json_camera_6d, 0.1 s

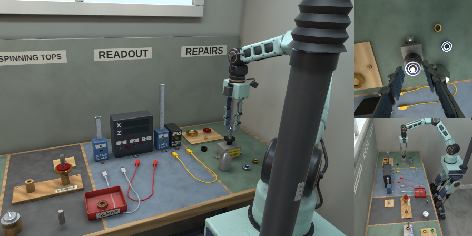R 231 22 1194, -4 92 38, 51 35 -79, 43. Base. Camera 621, 3 -92 -38
{"arm": {"position": [0.231, 0.022, 1.194], "rotation": [0.862, -0.165, 0.479, 0.505, 0.347, -0.790], "gripper": 0.043}, "base": [0.000, 0.000, 0.000]}

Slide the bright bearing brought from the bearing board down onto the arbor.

{"arm": {"position": [0.231, 0.022, 1.194], "rotation": [0.862, -0.162, 0.480, 0.505, 0.340, -0.793], "gripper": 0.021}, "base": [0.000, 0.000, 0.000]}
